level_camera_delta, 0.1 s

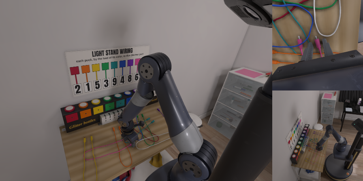R 9 696 585, 16 98 13, 63 0 -78, 30. Base. Camera 712, 3 49 87, 100 -5 0

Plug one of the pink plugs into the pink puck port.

R500501500500500500470 B500500500
